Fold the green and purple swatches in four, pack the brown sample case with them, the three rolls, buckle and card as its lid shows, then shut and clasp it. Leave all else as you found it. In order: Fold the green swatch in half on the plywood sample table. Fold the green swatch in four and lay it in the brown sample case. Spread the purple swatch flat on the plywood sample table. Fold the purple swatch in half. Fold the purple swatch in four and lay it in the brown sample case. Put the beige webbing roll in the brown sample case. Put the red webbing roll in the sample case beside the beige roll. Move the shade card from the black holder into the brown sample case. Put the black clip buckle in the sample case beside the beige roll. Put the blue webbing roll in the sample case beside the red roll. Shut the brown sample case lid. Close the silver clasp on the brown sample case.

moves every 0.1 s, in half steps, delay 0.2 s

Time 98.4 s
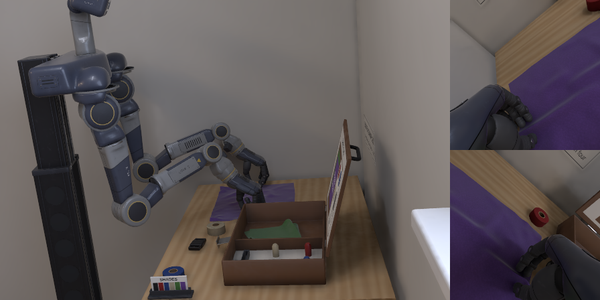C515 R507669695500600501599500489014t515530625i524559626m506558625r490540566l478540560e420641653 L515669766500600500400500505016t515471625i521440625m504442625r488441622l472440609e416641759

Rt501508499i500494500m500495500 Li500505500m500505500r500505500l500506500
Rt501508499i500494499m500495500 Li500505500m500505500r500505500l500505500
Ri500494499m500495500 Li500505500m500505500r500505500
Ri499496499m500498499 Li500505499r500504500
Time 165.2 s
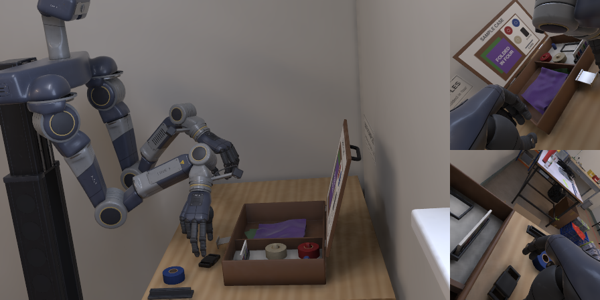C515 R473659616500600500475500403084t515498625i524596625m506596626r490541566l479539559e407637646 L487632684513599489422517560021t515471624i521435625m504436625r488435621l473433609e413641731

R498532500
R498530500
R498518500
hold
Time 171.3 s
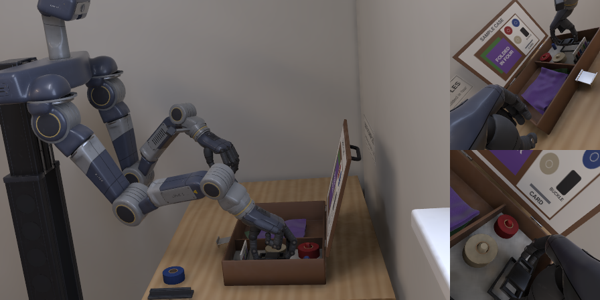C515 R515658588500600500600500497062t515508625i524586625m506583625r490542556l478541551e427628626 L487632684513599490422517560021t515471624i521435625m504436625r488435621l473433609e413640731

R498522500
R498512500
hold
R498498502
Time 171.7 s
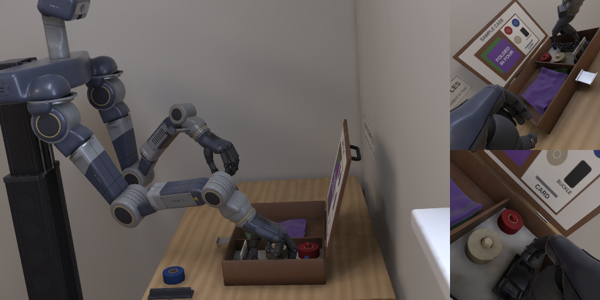C515 R515663589500600500600500497062t515508625i524586625m506583625r490542556l478541551e426629626 L487632684513599490422517560021t515471624i521435625m504436625r488435621l473433609e413640731

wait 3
Rt500509500i500495500m500497500
Rt500501500i500499500m500499500
Rt500499500i500502500m500502500
Rt500498500i500503500m500503500
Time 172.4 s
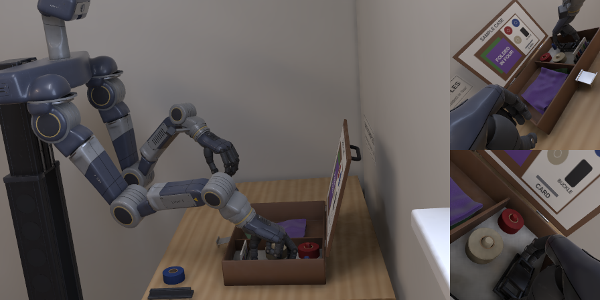C515 R515663589500600500600500497063t514507625i524586625m506584625r490542556l478541551e425630626 L487632684513599490422517560021t515471624i521435625m504436625r488435621l473433609e413640731

Rt500498500i500503500m500503500
hold
R498486500m500504500r500499502l500499502
R498462500m500503500r500498506l500499503
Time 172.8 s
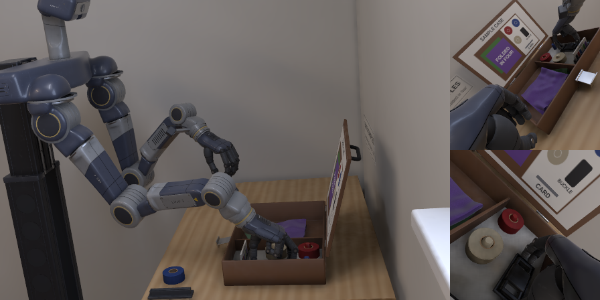C515 R515663589500600500600500497069t514504625i524589625m506587625r490542556l478541551e425630626 L487632684513599490422517560021t515471624i521435625m504436625r488435621l473433609e413640731

R500442502
R498432502l501498504
R498424502t501500500r500500502
R498416500r500500502l501499503
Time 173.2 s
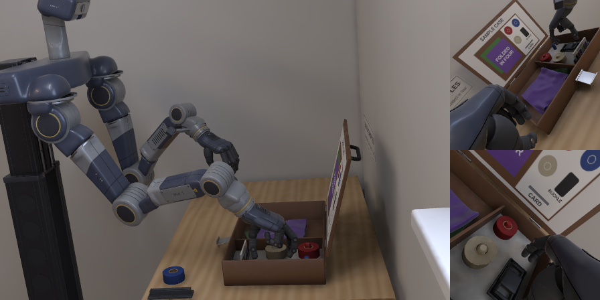C515 R515654589500600500600500497071t514504625i524590625m506590625r490540562l478540554e427628626 L487632684513599490422517560021t515471624i521435625m504436625r488435621l473433609e413640731

R498432500r500500502
R498466502r500500502l500500502
Rr500500502
Rl500500502
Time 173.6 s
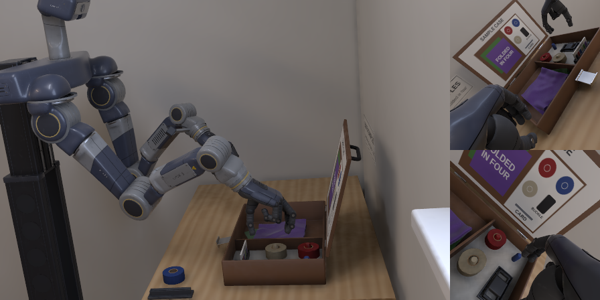C515 R515640589500600500600500497071t515504625i524590625m506590625r490540564l479539558e433624625 L487632684513599489422517560021t515471624i521435625m504436625r488435621l473433609e413640731

hold
hold
R457506514492510501500t500495500i500505500m500505500
R413512529486520505500m500506500
R395512531482524504500t500495500e416556541
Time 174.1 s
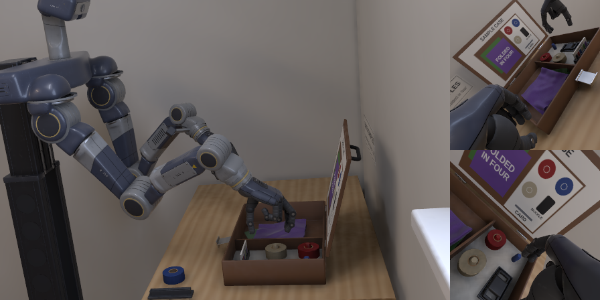C515 R515639589500600500600500496071t515504625i524590625m506590625r490540566l478539560e433624625 L487632684513599490422517560021t515471624i521435625m504436625r488435621l473433609e413640731

R393508525477526506500
R392508519477526508500
R394508515477526506500
R395512513477528506500
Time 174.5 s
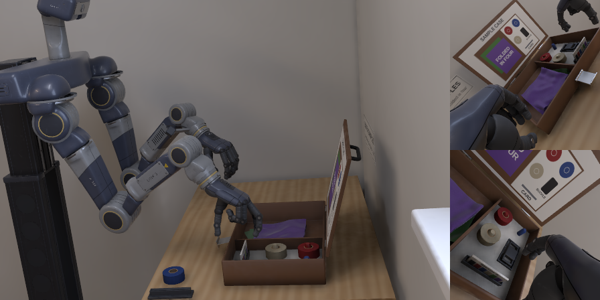C515 R492642594495599485597501477082t515498625i524595625m506595625r490540566l478539560e416635632 L487632684513599489422517560021t515471624i521435625m504436625r488435621l473433609e413641731

R396518513477530508500
R402534514475530508500
R410552514475530508500
R415562513473532508500
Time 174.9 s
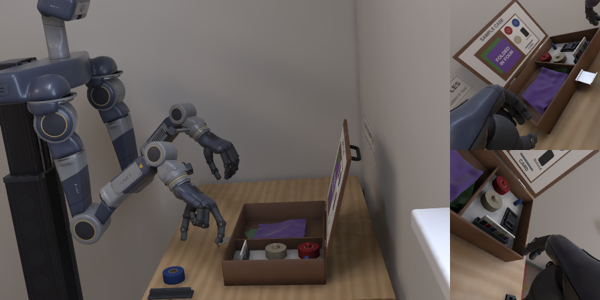C515 R470645596487595470590499457082t515498625i524595625m506595625r490540566l478539560e394641633 L487632684513599489422517560021t515471624i521435625m504436625r488435621l473433609e413640731

R421560511475530508500
R451538506486518505500
hold
hold
